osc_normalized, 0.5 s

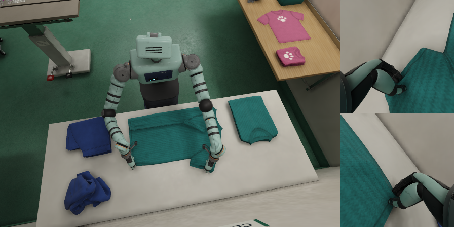R 641 -262 14, 0 0 -100, 99 15 0, 14, tips 12 25 105, 18 51 106, 3 52 105. L 746 220 14, 1 0 -100, -88 47 -1, 16, tips 13 -24 105, 18 -52 106, 3 -52 105. Base. Camera 773 -30 1147, -37 6 -93, 17 99 0

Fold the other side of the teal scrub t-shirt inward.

[-0.022, 0.000, 0.002, 0.000, 0.000, 0.000, 0.99, 0.005, 0.052, 0.000, 0.001, -0.062, -0.008, 0.000, -0.050, 0.001, -0.020, 0.009, -0.001, 0.000, 0.000, 0.000, 0.99, -0.002, -0.043, 0.002, 0.000, 0.054, -0.001, 0.000, 0.047, 0.001, 0.000, 0.000, 0.000]
